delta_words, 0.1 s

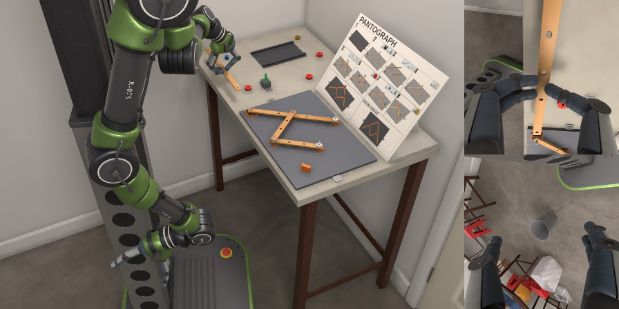R -297 1151 760, -51 85 -14, 85 52 -1, 126, tips 0 -75 146, 12 74 147, -12 74 147. L -69 1016 1518, 0 100 1, 91 0 40, 8, tips 0 13 129, 12 -13 131, -12 -13 130. Base. Camera 1869, -3 69 73, 100 4 0

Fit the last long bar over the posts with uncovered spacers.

R right 0 L right 2 up 7 near 2 tipaway 0 close 8t500495497i500503499m500503499 B500500500
